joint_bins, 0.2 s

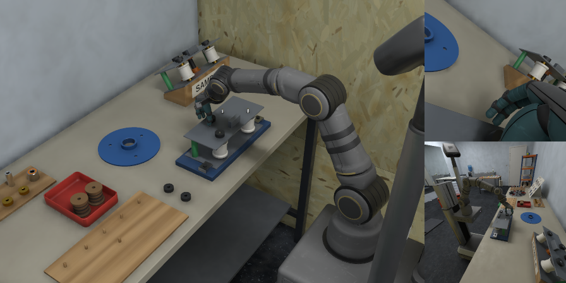R joints 8 25 0 85 -20 37 32, 601 -97 112, 0 0 -100, 89 -46 0, 34, tips 10 14 105, 19 60 106, 6 60 105. Torso joints 480. Base. Camera -183 929 1012, 47 -64 -61, -81 -58 -2

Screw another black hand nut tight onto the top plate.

131 124 124 134 128 127 130 90 129 129 128 128 128 128 128 128 128 128 128 128 128
